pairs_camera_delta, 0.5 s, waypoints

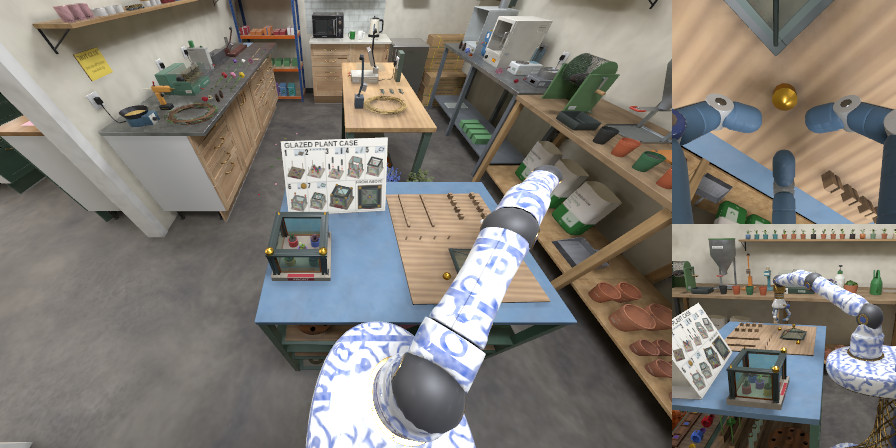R 585 38 820, -1 66 75, -27 -72 64, 36, tips 0 -26 132, 22 13 132, -22 13 132. Base. Head 0 49. Camera 1605, 0 -66 -75

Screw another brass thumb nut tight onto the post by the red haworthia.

position x=-2 y=+37 z=+42 rotation rx=+0.1 ry=+0.1 rz=+0.0 grip=+1 thumb thumb_x=+0 thumb_y=+0 thumb_z=+0 index index_x=+1 index_y=+1 index_z=+0 middle middle_x=+0 middle_y=+0 middle_z=+0 | head pan=-0.1 tilt=+0.0
